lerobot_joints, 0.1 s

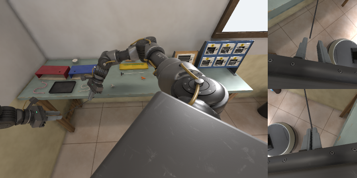R joints 77 47 -97 84 -43 18 -128, 590 -248 68, 14 61 -78, 97 -23 -1, 3. L joints 77 -5 -88 26 -65 31 -158, 626 -58 80, -14 -66 -74, -98 20 1, 26. Torso joints 756. Camera 98 -65 649, 39 -54 -75, -81 -59 0
{"right_j1.pos": 76.6, "right_j2.pos": 46.9, "right_j3.pos": -96.8, "right_j4.pos": 83.7, "right_j5.pos": -43.0, "right_j6.pos": 17.7, "right_j7.pos": -127.5, "right_grip.pos": 3, "left_j1.pos": 76.7, "left_j2.pos": -5.4, "left_j3.pos": -87.9, "left_j4.pos": 26.1, "left_j5.pos": -65.1, "left_j6.pos": 31.2, "left_j7.pos": -158.1, "left_grip.pos": 24, "t1.pos": 755.5}

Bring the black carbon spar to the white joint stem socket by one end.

{"right_j1.pos": 76.5, "right_j2.pos": 45.6, "right_j3.pos": -97.2, "right_j4.pos": 82.4, "right_j5.pos": -42.8, "right_j6.pos": 17.7, "right_j7.pos": -128.4, "right_grip.pos": 0, "left_j1.pos": 78.1, "left_j2.pos": -7.9, "left_j3.pos": -93.3, "left_j4.pos": 21.5, "left_j5.pos": -64.2, "left_j6.pos": 36.2, "left_j7.pos": -157.9, "left_grip.pos": 24, "t1.pos": 755.7}
